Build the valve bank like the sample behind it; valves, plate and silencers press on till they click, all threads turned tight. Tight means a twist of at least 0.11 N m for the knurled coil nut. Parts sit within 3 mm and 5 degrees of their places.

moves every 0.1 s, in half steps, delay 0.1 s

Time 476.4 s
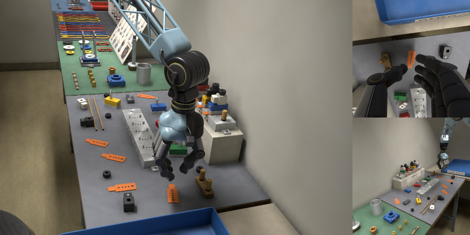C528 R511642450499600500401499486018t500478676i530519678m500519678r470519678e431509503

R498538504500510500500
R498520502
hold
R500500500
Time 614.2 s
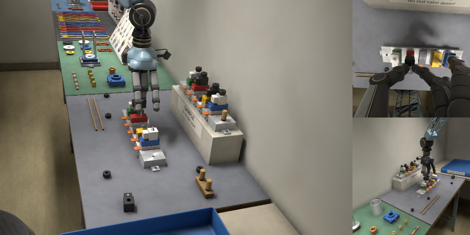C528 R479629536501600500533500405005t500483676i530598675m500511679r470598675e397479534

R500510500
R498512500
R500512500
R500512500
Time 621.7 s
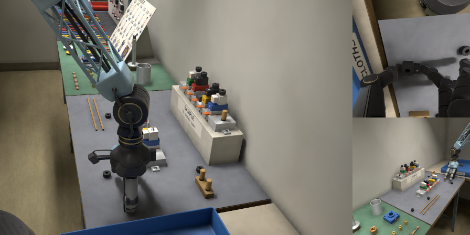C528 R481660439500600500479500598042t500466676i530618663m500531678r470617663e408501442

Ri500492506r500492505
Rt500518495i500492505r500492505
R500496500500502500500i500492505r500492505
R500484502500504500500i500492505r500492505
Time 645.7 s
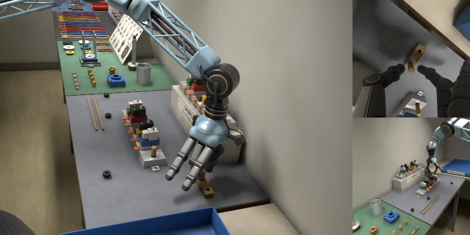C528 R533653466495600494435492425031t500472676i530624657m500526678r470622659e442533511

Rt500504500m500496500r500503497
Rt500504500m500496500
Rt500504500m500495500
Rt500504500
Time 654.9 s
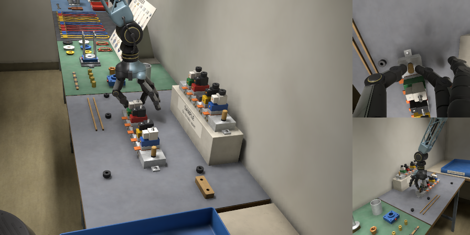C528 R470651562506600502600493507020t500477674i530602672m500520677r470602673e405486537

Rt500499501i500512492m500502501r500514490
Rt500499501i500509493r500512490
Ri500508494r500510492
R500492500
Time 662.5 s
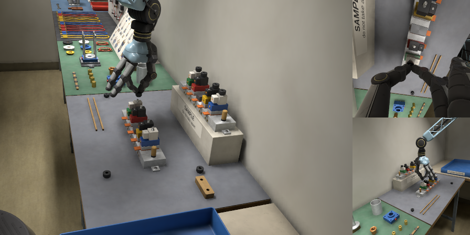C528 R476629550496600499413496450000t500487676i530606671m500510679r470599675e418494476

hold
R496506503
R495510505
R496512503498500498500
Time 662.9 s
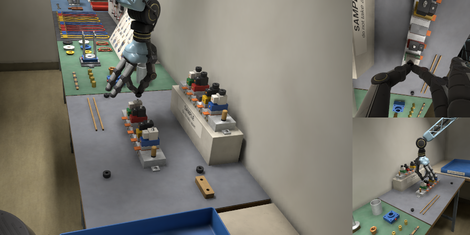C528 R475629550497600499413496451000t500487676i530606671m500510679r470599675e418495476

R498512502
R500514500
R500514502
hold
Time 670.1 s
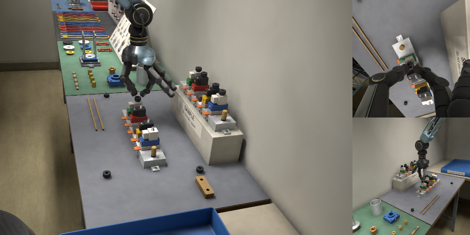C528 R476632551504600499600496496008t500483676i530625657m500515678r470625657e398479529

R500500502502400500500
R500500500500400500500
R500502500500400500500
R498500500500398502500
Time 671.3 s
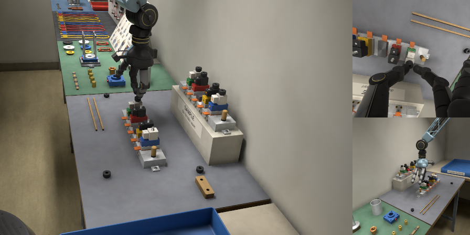C528 R475632551498600503443497582008t500483676i530625657m500515678r470625657e410484498

R498500498500396500500
R498500500500396500500
R500500500500396500500
R500502500500398500500
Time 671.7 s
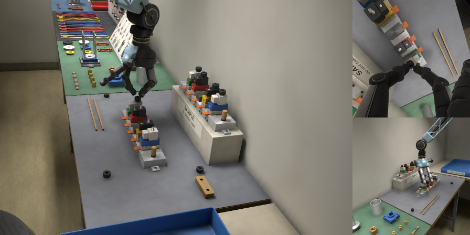C528 R475632551497600501402497520008t500483676i530625657m500515678r470625657e414488488

R500502498500400500500
R500502498500406500500e519530460
R500504500500440500500
R500508500
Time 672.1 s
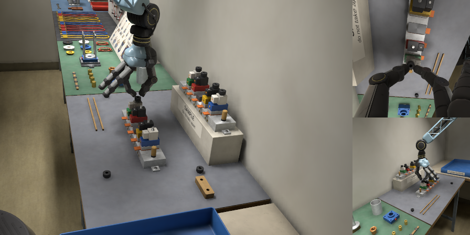C528 R475633550497600499412497453008t500483676i530625657m500515678r470625657e418494480

R500506502500498500500
hold
hold
Rt500502500m500499500
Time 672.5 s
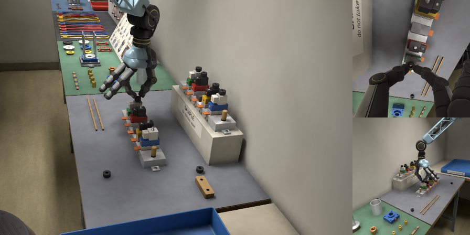C528 R475634551497600498413497450008t500483676i530625657m500515678r470625657e420496479

Rt500505500m500496500
hold
Rt500505500m500496500
Rt500506500m500501500
Rt500508496i500498502m500487494r500498502
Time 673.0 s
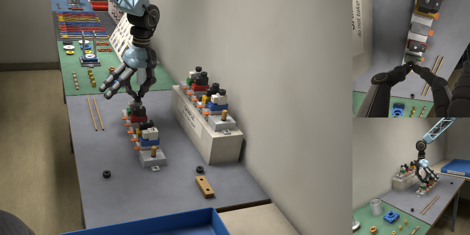C528 R475633551497600498413497450003t500487676i530625657m500513679r470625657e419496479

Rt500516491i500494505m500473486r500495505
Rt500521488i500493506m500463479r500491507
Ri500492506r500492507
Rt500522488i500492506r500492506
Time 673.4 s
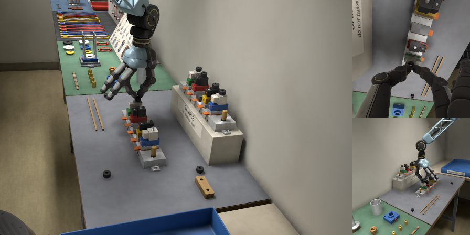C528 R475634551497600498413497450001t500489675i530619662m500513678r470618663e419496479

Ri500492506r500492506
Ri500492505r500492505
Ri500492505r500492505
Ri500492505r500493504
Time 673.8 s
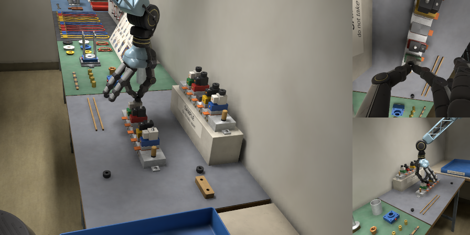C528 R475634551497600498413497450001t500489675i530608669m500513678r470608670e419496479

R498510500i500492505r500493504
R498518500500506500500
R498518500500540500500i500497501r500495502
R498520500500578502500
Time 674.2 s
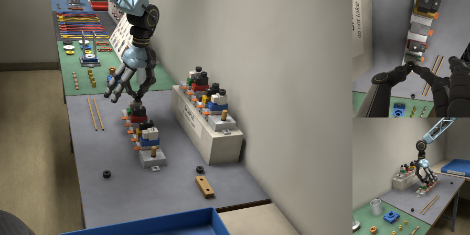C528 R475634551498600499411497454001t500489675i530600675m500513678r470601674e419496479

R498518502500600502500i500499500r500497501
R498518502500606502500i500496501r500496502
R498518502500606502500
R498518502500604502500
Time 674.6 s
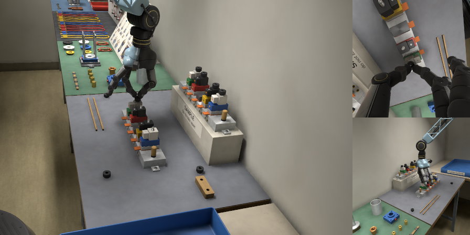C528 R475634551497600501402497521001t500489675i530596675m500513678r470596676e416491486

R498520502500604500500
R498520504500606500500e488486545
R498520504500608502500
R500520504502608502500
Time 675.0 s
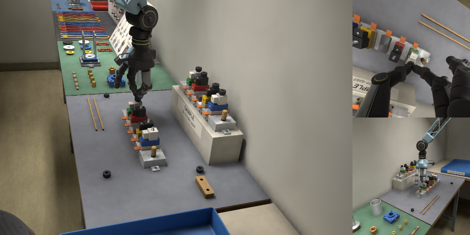C528 R476634551499600503443497582001t500488675i530595676m500513678r470594677e412485495

R500520504502608502500
R500520504500608500500
R500520504500606502500
R500520504502604500500
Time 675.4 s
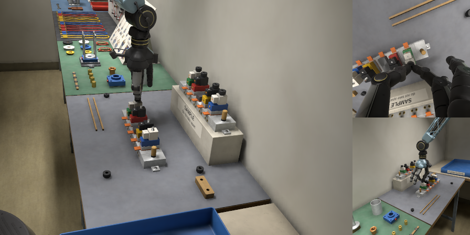C528 R476634550501600503516497599001t500488675i530595676m500512678r470594677e408482505

R500520504502604500500
R500520504502604500500
R500520504500604500500
R500520504500604500500
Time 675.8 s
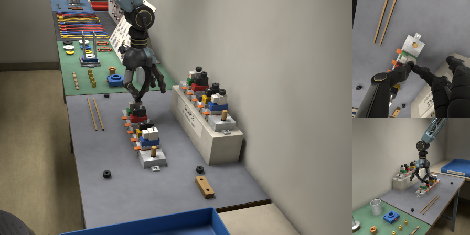C528 R476634550503600502578497562001t500488675i530595676m500512678r470594677e404480516

R500520504500604498500
R500520502502604498500
R500520502500606498500
R500520502500608500500
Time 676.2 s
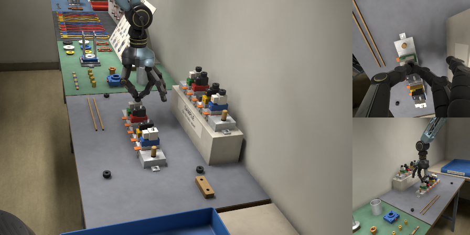C528 R476634550503600500600497493001t500488675i530595676m500512678r470594677e400479528

R500520502500608500500
R500520502500608500500
R500520502500608500500
R500520502498610500500
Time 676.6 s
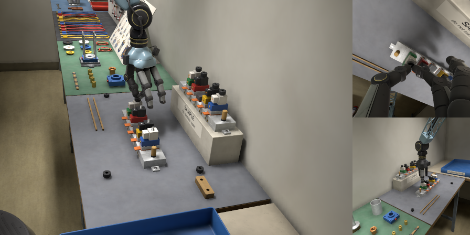C528 R476634550502600498567497426001t500488675i530595676m500512678r470594677e397481539

R500520502498610500500e493524556
R500520502498608500500
R500520500500608500500
R498520502500610500500
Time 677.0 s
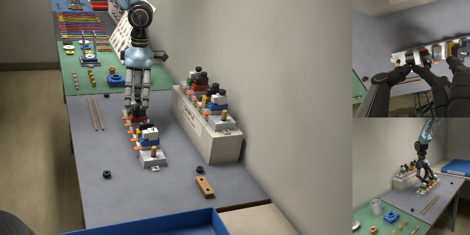C528 R475634550500600497496497400001t500488675i530595676m500512678r470594677e394484549

R498520502498610500500
R498520502498608500500
R498520502500606502500
R498520502500604502500
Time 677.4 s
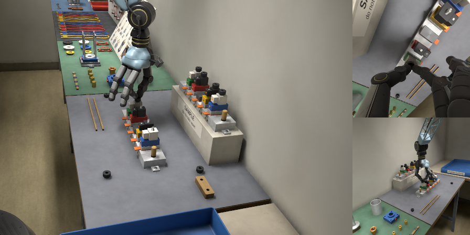C528 R475634550498600498428497431001t500488675i530595676m500512678r470594677e391488560

R498520502500604502500
R498520502498600502500
R498520502500566502500
R496520501500528502500
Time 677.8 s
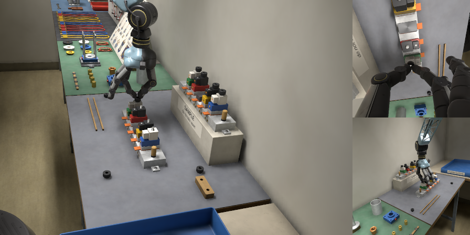C528 R475634550497600500400497495001t500488675i530595676m500512678r470594677e389493568

R496520500
hold
Ri500500501m500465479
R498510500t500517492i500506497m500472485r500507496
R498502500t500506497i500516491m500487494r500517491
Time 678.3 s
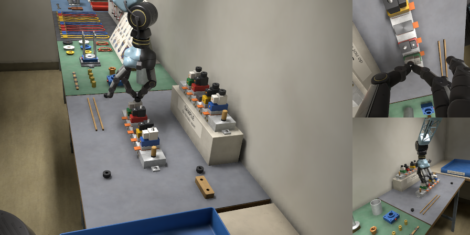C528 R475634550497600500400497500001t500488675i530595676m500512678r470594677e389494570

R498496500500494502500t500497500i500522487m500500499r500522486
R498494500500482500500t500495501i500521486m500503500r500520486
R500494500500452500500t500495501i500514489r500515488
R500498500500420500500t500497501r500508493
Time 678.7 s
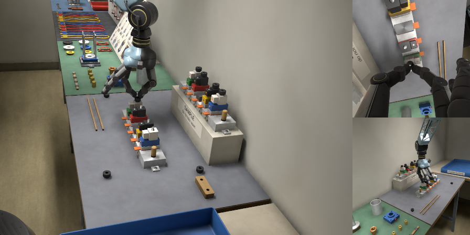C528 R475633550497600500400497494003t500486675i530617663m500512677r470616664e388493569

R502500500500400500500r500504497
R502500498500396500500r500502499
R502500500500394500500
R500500500500394500500
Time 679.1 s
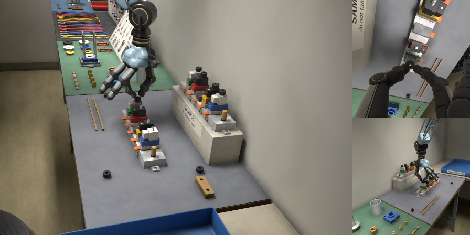C528 R475633550497600498424496435009t500483676i530624657m500515678r470625656e390489562

R500500500500394500500
R500498498500396500500
R502500498500396500500
R502500500500394500500
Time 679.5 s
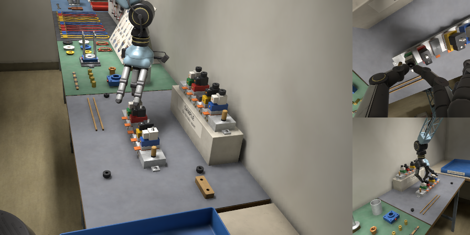C528 R476633550499600496490496401009t500483676i530624657m500515678r470625657e392484552

R500502500500394500500
R500500500500394500500
R500500500502396500500
R502500500502396500500
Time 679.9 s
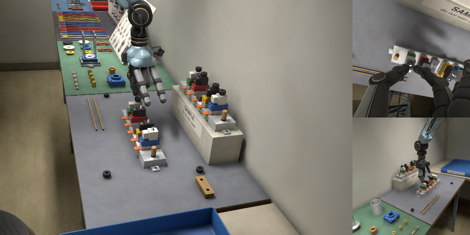C528 R476633550502600496562496422009t500483676i530624657m500515678r470625657e395481542

R502500500500398500500
R500500502500398500500
R500500502500400500500
R500500500500400500500
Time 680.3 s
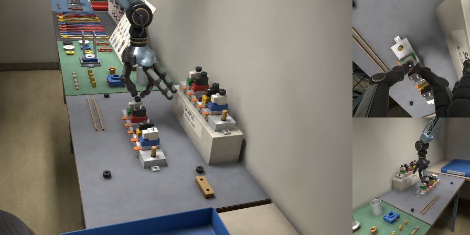C528 R476633550504600499599496485009t500483676i530624657m500515678r470625657e398479532

R500500500500400500500
R498500502502398502500e524502438
R498500500502398502500
R500500498500400500500
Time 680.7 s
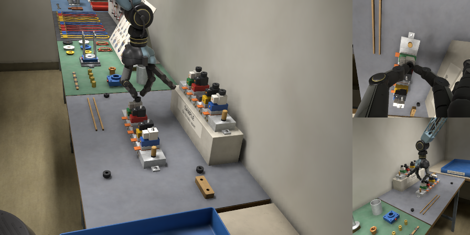C528 R476633551503600501584497555009t500483676i530624657m500515678r470625657e402479521

R500502500500400500500
R498500502500400500500
R500500500500400500500
R500500500500398500500
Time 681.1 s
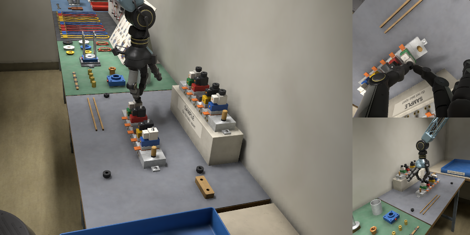C528 R476633551501600503526497597009t500483676i530624657m500515678r470625657e406480510

R498500500500394502500
R500502498500394502500
R500500498500394500500e523522444
R498500500502396500500
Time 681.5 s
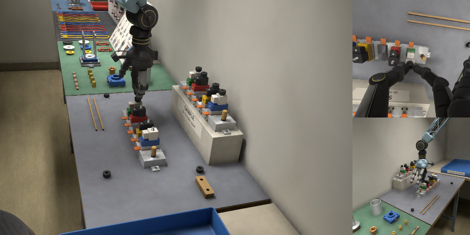C528 R476633551498600502453497588009t500483676i530624657m500515678r470625657e410483500

R498500500502396500500
R498502500500396500500
R500502500500396500500
R500500498500398500500
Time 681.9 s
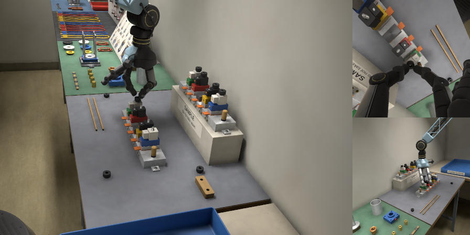C528 R475633551497600501405497531009t500483676i530624657m500515678r470625657e414488489

R500500498500400500500
R500500500500404500500
R500504500500436500500
R500508498500474500500
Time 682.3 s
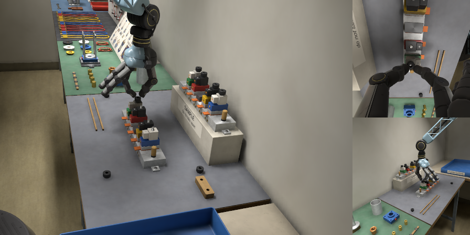C528 R475633551497600499408497460009t500483676i530624657m500515678r470625657e418494481

R500508502
R500504502
hold
Rm500499500
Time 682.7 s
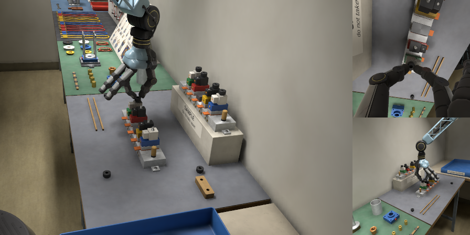C528 R475634550497600498414497450009t500483676i530624657m500515678r470625657e419495480

Rt500502500
Rt500505500m500496500
Rt500505500m500495500
Rt500506500
Rt500506499m500493499
Rt500506499
Rt500505498m500493497
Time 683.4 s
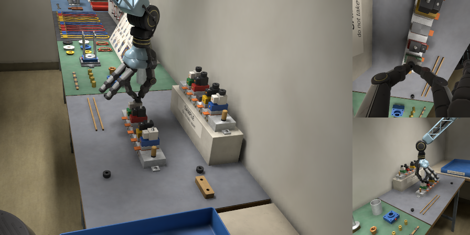C528 R476634551497600498414497450004t500486677i530624657m500514679r470625657e419495480

Rt500513494i500495504m500480490r500497503
Rt500520490i500493506m500467482r500493506
Rt500524487i500492506m500462477r500491508
Ri500492506r500492506
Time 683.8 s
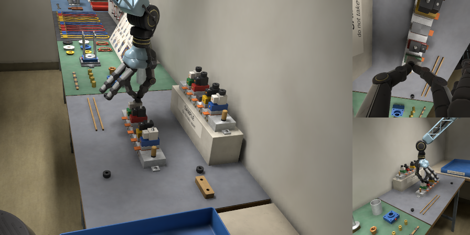C528 R475634551497600498414497450000t500489676i530621660m500513679r470622660e419495480

Ri500492506r500492506
Ri500492505r500494505
Ri500492505
Ri500492505r500499500
